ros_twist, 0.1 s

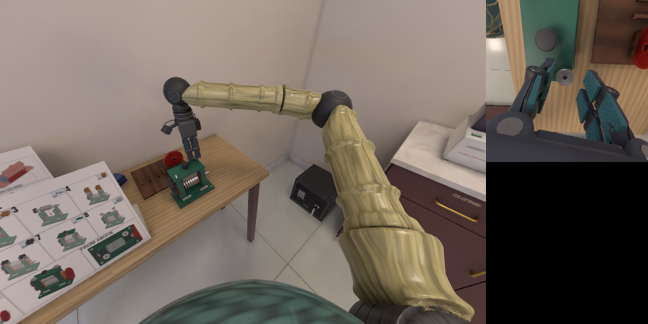R 696 62 966, -1 1 -100, 97 24 0, 42. Camera 133 -19 1360, 74 -17 -65, -23 -97 0

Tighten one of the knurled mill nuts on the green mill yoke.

twist: {linear: {x: 0.004, y: -0.011, z: -0.001}, angular: {x: -0.02, y: -0.05, z: 1.99}}
gripper: {position: 0.042}
